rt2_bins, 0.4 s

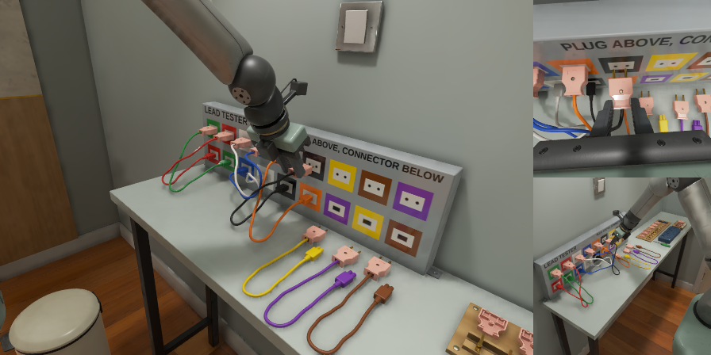R 633 -164 150, 55 0 -83, 3 -100 2, 25. Camera 154 -543 403, 66 63 -41, 70 -71 4

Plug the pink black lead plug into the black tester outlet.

0 130 127 128 128 128 124 255
